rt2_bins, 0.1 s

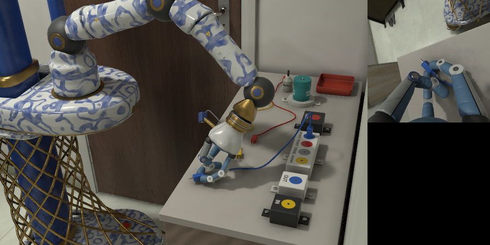R 505 -203 22, -50 -36 -78, 64 45 -62, 19, tips 0 27 100, 12 3 145, -12 3 144. Base. Camera 796 -1103 712, -30 82 -49, 95 31 -6

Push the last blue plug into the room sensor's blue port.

0 129 128 137 128 121 124 247 128 128 128 128 128 128 128 128 128 128 128 128
